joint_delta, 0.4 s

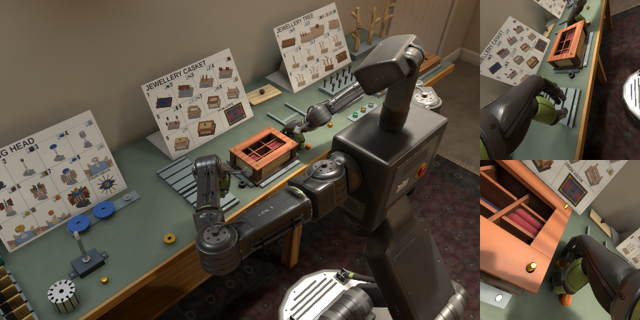R joints 82 44 -113 114 30 -62 93, 473 -161 -2, 1 0 -100, 100 0 1, 23, tips 17 20 106, 17 73 108, 6 43 74, -10 40 66, -22 39 60. L joints 75 87 -83 126 95 -48 -15, 371 278 125, -1 -1 -100, -64 77 0, 13, tips 15 -33 124, 23 -61 125, 6 -61 126, -9 -40 66, -21 -39 59. Torso joints 394. Base. Camera -391 886 1125, 56 -50 -67, -67 -74 -1

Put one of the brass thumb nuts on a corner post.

R500500500500500500500483t501512500i501488500m500500500r500500500l500500500 Lt500501500i501499501m500500500r500500500l500500500 B500500500
